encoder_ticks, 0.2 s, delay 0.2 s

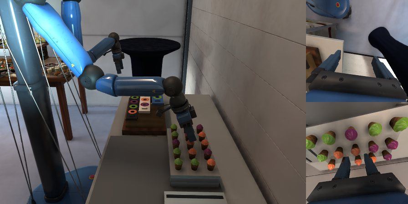R joints 14 30 66 6 -74 -15, 686 -340 133, 39 1 -92, -1 100 1, 43. L joints 53 -9 124 7 -109 -51, 283 442 148, 15 1 -99, 0 100 1, 94. Torso joints 831. Base. Camera 540 -1088 638, -1 90 -44, 100 2 1
2203,2393,2799,2116,1202,1883,43,2651,1942,3455,2127,809,1473,94,831,0,0,2048

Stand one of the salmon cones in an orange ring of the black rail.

2203,2397,2740,2118,1257,1877,43,2651,1942,3455,2126,809,1474,94,831,0,0,2048
